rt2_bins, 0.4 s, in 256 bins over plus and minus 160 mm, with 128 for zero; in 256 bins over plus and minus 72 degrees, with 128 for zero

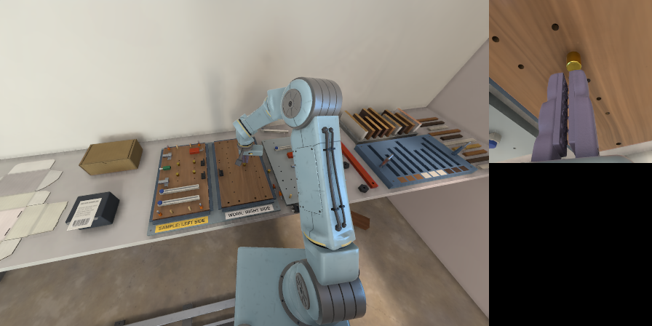R 551 198 54, 0 0 -100, 4 100 0, 3. Base. Head 2 49. Camera 17 187 656, 65 2 -76, 3 -100 0

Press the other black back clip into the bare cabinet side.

0 128 128 128 128 128 128 232 123 149 128 128 128
